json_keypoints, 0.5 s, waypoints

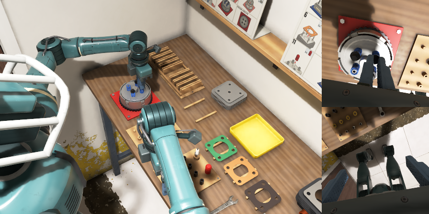R 349 -49 288, 0 0 -100, 0 -100 0, 110. L 439 444 98, 1 1 -100, 17 -99 0, 9. Base. Camera 214 -482 1047, 21 63 -75, 95 -32 0
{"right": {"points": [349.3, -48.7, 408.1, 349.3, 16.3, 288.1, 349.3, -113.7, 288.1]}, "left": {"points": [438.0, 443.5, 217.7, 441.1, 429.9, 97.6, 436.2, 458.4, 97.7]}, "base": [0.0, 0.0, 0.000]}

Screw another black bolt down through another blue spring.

{"right": {"points": [349.2, -48.4, 408.3, 349.2, 16.6, 288.3, 349.2, -113.4, 288.3]}, "left": {"points": [437.8, 443.7, 217.9, 442.1, 422.6, 97.8, 434.7, 466.1, 98.0]}}
